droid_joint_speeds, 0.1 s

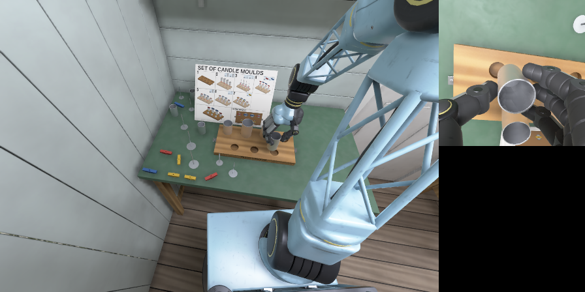R joints 17 11 5 129 5 46 -100, 490 -75 125, -9 10 -99, 11 99 9, 42, tips 0 -30 175, 30 22 176, 0 36 179, -30 22 176. Torso joints 451. Base. Camera 13 200 746, 58 -3 -82, -5 -100 0

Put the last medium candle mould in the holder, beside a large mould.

[0.18, 0.35, -0.15, -0.54, 0.06, 0.20, 0.08, 0.82, 0.000, 0.000, 0.000, 0.000, 0.000, 0.000, 0.000, 0.000, 0.000, 0.000, 0.000, 0.000, 0.000, 0.000, 0.000, 0.00]
